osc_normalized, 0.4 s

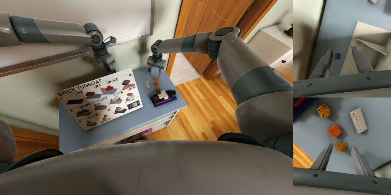R 697 -127 47, 0 -1 -100, 48 88 -1, 56. L 624 183 191, 5 -3 -100, -71 -70 -2, 56. Base. Head -5 61. Camera 123 -5 719, 48 -4 -87, -9 -100 0

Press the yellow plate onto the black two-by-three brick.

[-0.001, 0.002, 0.001, 0.000, 0.000, 0.000, 0.12, -0.089, 0.340, -0.236, 0.010, 0.045, -0.192, 0.13, 0.000, 0.000, 0.000, 0.000, 0.000]
